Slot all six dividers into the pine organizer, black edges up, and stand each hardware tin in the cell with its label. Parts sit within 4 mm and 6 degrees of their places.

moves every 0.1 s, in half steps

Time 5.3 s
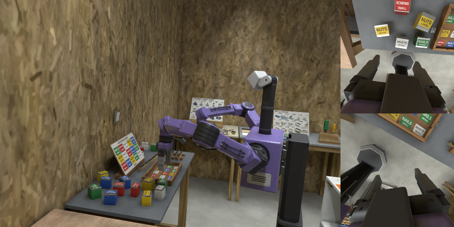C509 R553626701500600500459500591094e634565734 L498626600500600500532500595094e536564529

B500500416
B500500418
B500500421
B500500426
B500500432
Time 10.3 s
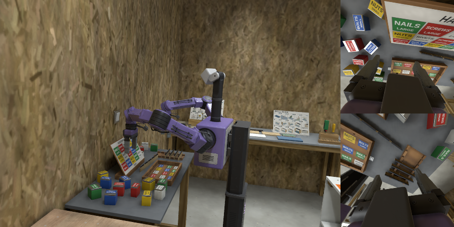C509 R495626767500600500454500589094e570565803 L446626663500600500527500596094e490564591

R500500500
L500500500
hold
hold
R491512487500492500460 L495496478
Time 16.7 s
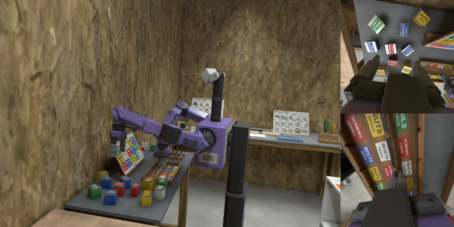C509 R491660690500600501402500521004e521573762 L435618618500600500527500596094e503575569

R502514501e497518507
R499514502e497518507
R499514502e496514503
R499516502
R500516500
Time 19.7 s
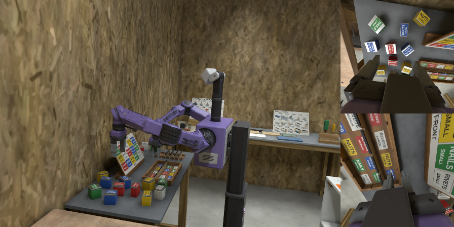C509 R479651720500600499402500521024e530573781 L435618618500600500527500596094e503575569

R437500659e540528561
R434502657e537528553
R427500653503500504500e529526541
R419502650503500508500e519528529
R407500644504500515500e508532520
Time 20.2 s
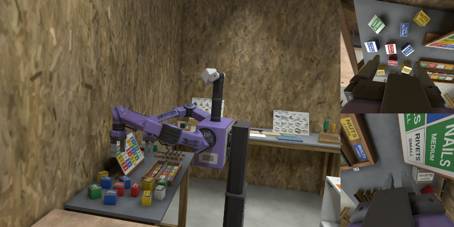C509 R467651747499600500402499521024e537579791 L435618618500600500527500596094e503575569

R393500635506500520500e498532508
R379498624507500528500e487532496
R370502613509500533500e476536486
R369508602510500536500
R382516585508500535500
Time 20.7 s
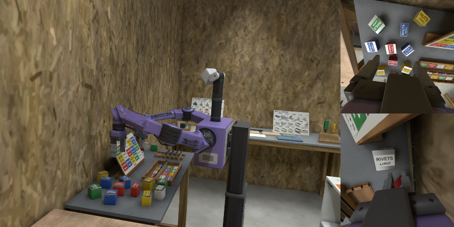C509 R442652773480598504404480520024e535585790 L435618618500600500527500596094e503575569

R411528561507500528500
R442532539504500520500
R467524518
hold
hold
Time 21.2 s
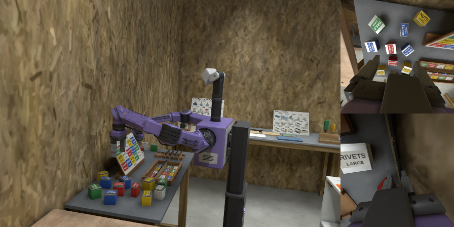C509 R433656780471595506407470520024e531590787 L435618618500600500527500596094e503575569

hold
hold
hold
R492514494501500503500
R485530490502500505500
R479546492
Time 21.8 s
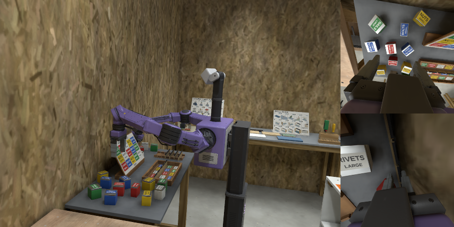C509 R432657780470595506407469520024e530591786 L435618618500600500527500596094e503575569

R479554497
R484546501
R490532502
R495516502
R497508501500500500476
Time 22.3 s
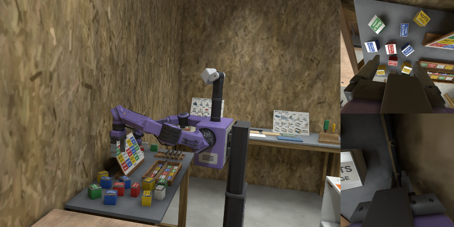C509 R428666779468595507408467520024e528596783 L435618618500600500527500596094e503575569

hold
hold
hold
R500496500
R502476501e505496507
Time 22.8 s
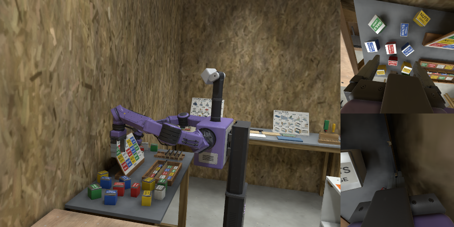C509 R428666779468595507407468520004e527596783 L435618618500600500527500596094e503575569

R504452500
R507428499
R511414501
R522410515499500497500
R536410535499500493500
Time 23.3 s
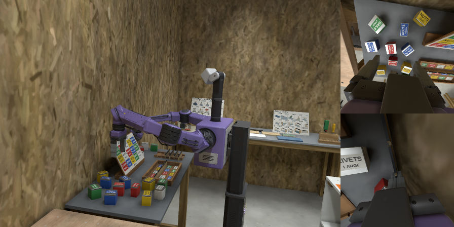C509 R430652780468595507408468520004e530590786 L435618618500600500527500596094e503575569

R558422559497500488500e542468542
R581438576497500483500
R614456568495500478500
R639472544495500478500
R658486504494500475500e604476570
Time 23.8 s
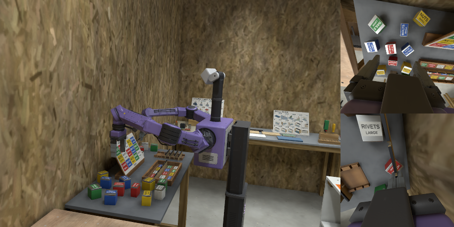C509 R446642791477597505405477520004e542584796 L435618618500600500527500596094e502575569

R667498467494500475500e606480562
R663506432494500475500e590488548
R653510407495500478500
R634512382496500480500
R614512364497500483500
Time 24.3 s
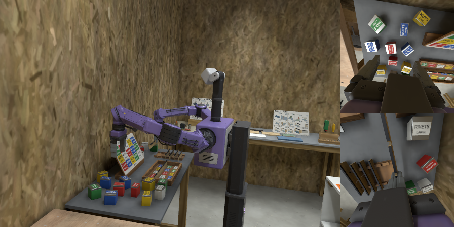C509 R478643776492600502403491521004e560580806 L435618618500600500527500596094e502575569

R590514348e495482493
R571514337498500490500
R556514332
R547514327500500496500
R543514326500500496500e415466437
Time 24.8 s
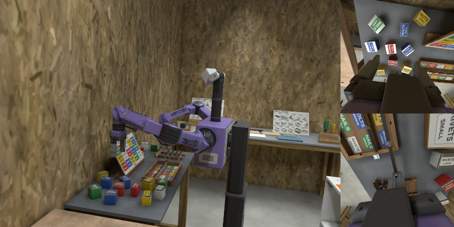C509 R490645748496600502402496521004e554575802 L435618618500600500527500596094e503575569

R542512325e407468425
R543512323e405472412
R542512325499498497500e406472400
R542514325e408476387
R540518328497500496500e413484376
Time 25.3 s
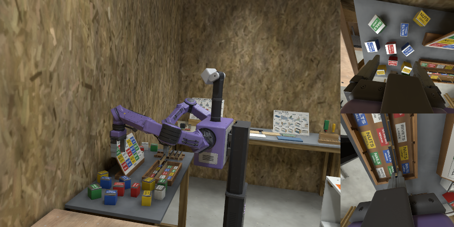C509 R497647715498600503402498521004e536568784 L435618618500600500527500596094e502575569

R538526337497500496500e421494373
R536536351e432504379
R529540383e448512400
R520538416498500499500e464516427
R513528451
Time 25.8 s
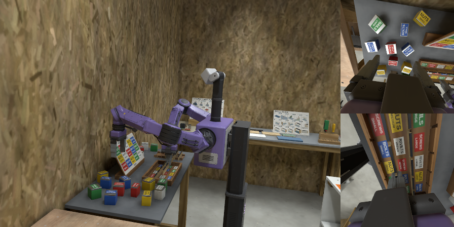C509 R504654687500600503402500521004e523568763 L435618618500600500527500596094e503575569

R508516475
R503508488
hold
hold
hold
hold
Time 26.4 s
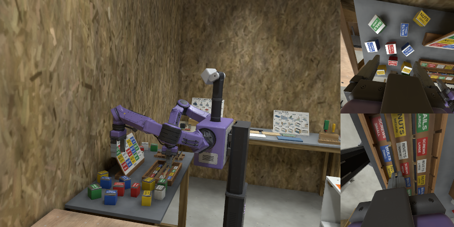C509 R504656685500600502402500521004e521570760 L435618618500600500527500596094e503575569

hold
R500504500
R500508500
R500514500
R500514500
R501512498
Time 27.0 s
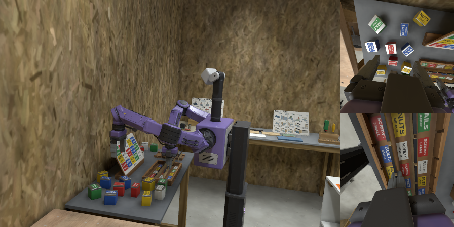C509 R504658685500600502402500521004e521570759 L435618618500600500527500596094e503575569

R500508496
R500506496
R500508496
R499510497497500501500
R500514500
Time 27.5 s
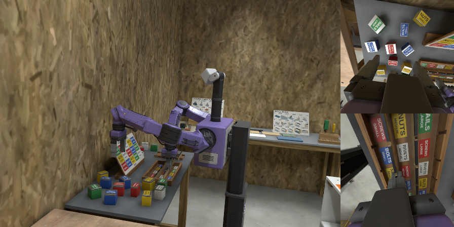C509 R504659684500600502402500521004e520571759 L435618618500600500527500596094e503575569

R501514503496500500500
R501516503
R501516503
R500516500
R500516500e496514500
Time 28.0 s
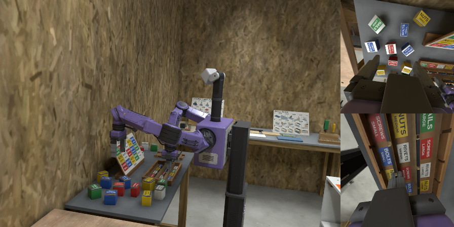C509 R504662684500600500402500521004e520573759 L435618618500600500527500596094e503575569

R500514500
R500514500
R500512500
hold
hold
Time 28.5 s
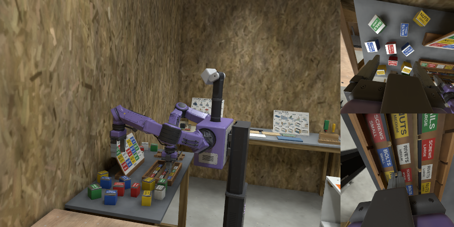C509 R504665684500600500402500521004e519575759 L435618618500600500527500596094e503575569

hold
R502502501500500500516
hold
hold
hold
R500490500
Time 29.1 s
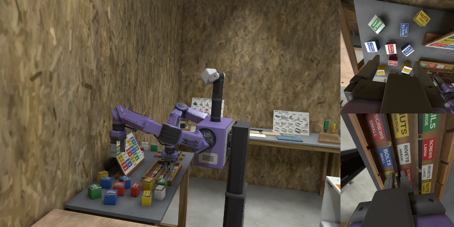C509 R504665684500600500402500521020e519575759 L435618618500600500527500596094e503575569

R500470500
R499454506
R503448517e516472521
R510454540e524476543
R517466575e537482575
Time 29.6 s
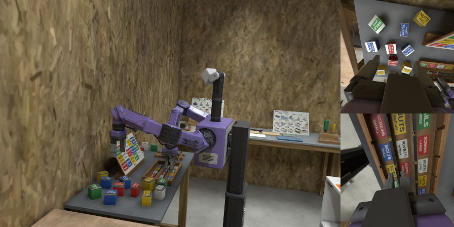C509 R505657688500600500402500521020e522571762 L435618618500600500527500596094e503575569

R525478610e555488604
R529490638e573494626
R535496654e592504637
R538500662e610510637
R539502665e627520634
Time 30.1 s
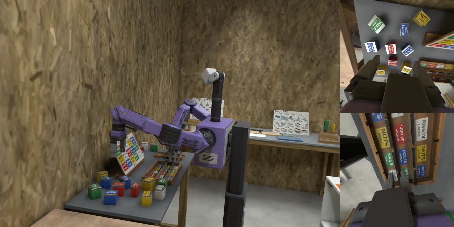C509 R510655715500600499402500521020e536570786 L435618618500600500527500596094e503575569

R539502665e643530624
R539502665e657542613
R540502666e670550595
R540504666503500499500e679566579
R539504665
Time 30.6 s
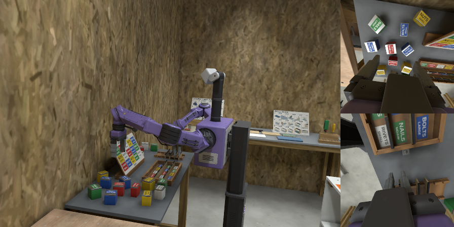C509 R518655747499600499402499521020e567578808 L435618618500600500527500596094e503575569

R539504660
R536502652
R534502634
R527504606
R520504574
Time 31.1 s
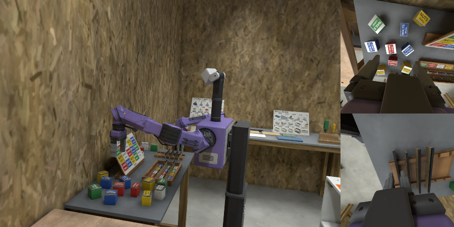C509 R524655773499600499402499521020e598593812 L436618618500600500527500596094e503575569

R511502543
hold
hold
hold
hold
R495512491
